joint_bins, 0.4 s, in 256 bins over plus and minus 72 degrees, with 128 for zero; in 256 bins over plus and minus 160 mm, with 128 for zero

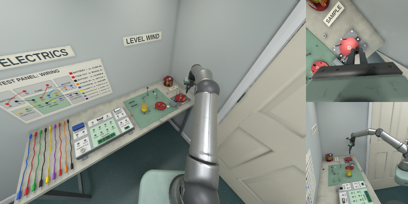R joints 12 56 0 52 2 56 -9, 777 -140 140, 27 -2 -96, -6 -100 1, 13. Torso joints 530. Head 2 45. Camera 13 153 720, 70 3 -71, 4 -100 0

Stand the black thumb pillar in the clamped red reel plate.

128 132 128 131 128 121 128 0 128 128 128
